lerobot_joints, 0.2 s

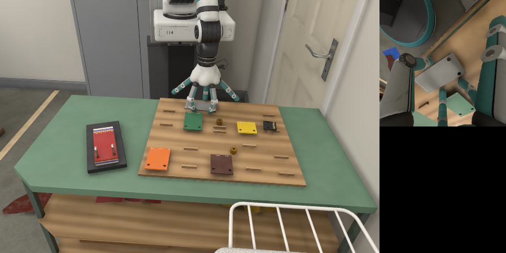R joints -7 27 129 0 24 23, 453 50 23, 0 0 -100, 96 -27 0, 73, tips 0 -45 146, 113 -36 129, 26 36 146, -27 36 147, -113 -37 129. Torso joints 712. Base. Camera 1319 -119 540, -81 12 -57, 12 99 3
{"j1.pos": -7.1, "j2.pos": 26.5, "j3.pos": 129.2, "j4.pos": 0.3, "j5.pos": 24.2, "j6.pos": 22.7, "grip.pos": 46, "thumb_x.pos": 0.0, "thumb_y.pos": -44.6, "thumb_z.pos": 146.4, "index_x.pos": 112.6, "index_y.pos": -36.4, "index_z.pos": 129.5, "middle_x.pos": 25.9, "middle_y.pos": 36.0, "middle_z.pos": 146.3, "ring_x.pos": -26.6, "ring_y.pos": 36.2, "ring_z.pos": 146.6, "little_x.pos": -113.1, "little_y.pos": -36.9, "little_z.pos": 128.9, "t1.pos": 712.2, "forward.pos": 0.0, "left.pos": 0.0, "turn_left.pos": 0.0}

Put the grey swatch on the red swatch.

{"j1.pos": -7.1, "j2.pos": 26.5, "j3.pos": 129.2, "j4.pos": 0.3, "j5.pos": 24.2, "j6.pos": 22.7, "grip.pos": 37, "thumb_x.pos": 0.0, "thumb_y.pos": -36.4, "thumb_z.pos": 146.4, "index_x.pos": 112.8, "index_y.pos": -36.5, "index_z.pos": 129.2, "middle_x.pos": 21.3, "middle_y.pos": 29.3, "middle_z.pos": 146.3, "ring_x.pos": -21.4, "ring_y.pos": 29.5, "ring_z.pos": 146.6, "little_x.pos": -113.1, "little_y.pos": -36.9, "little_z.pos": 129.0, "t1.pos": 712.2, "forward.pos": 0.0, "left.pos": 0.0, "turn_left.pos": 0.0}
